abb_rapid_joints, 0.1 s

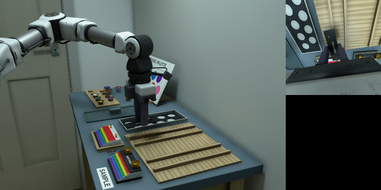R joints -62 104 92 119 79 81 -66, 667 12 66, 1 -1 -100, 17 -99 1, 29. Torso joints 571. Base. Camera 460 -749 407, 26 91 -31, 96 -28 -2
MoveAbsJ [-61.6,103.6,92.1,118.9,79.2,81.1,-65.9], vmax, fine, tool0;
g_MoveTo 29.0;
Set_torso [571.4];
Set_base [0.0,0.0,0.0];

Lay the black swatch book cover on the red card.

MoveAbsJ [-64.8,102.2,90.6,123.0,80.0,82.3,-43.2], vmax, fine, tool0;
g_MoveTo 21.2;
